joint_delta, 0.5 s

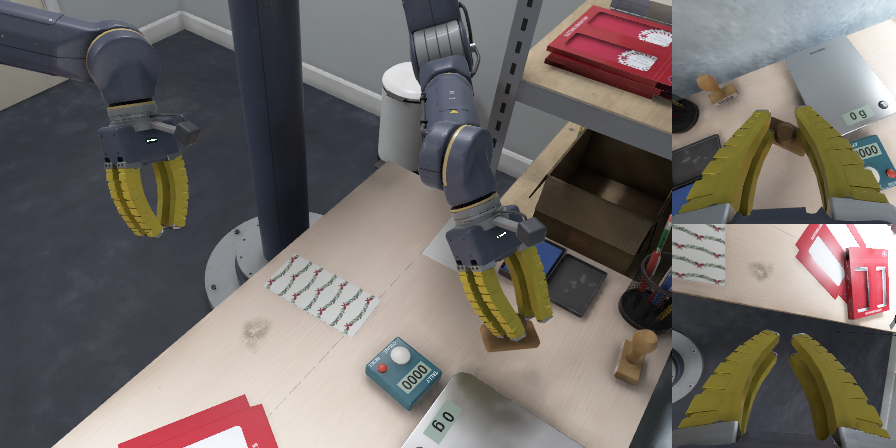R joints 70 51 -101 121 55 -82 67, 561 -246 859, 53 1 -85, 57 -74 34, 15. L joints 38 5 -25 69 12 -81 67, 815 206 818, 67 24 -71, 33 -94 0, 27. Camera 1158 -138 1434, -68 17 -71, 25 97 0

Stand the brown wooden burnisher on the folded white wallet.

R500500500500500500500499 L445477489615517438479473
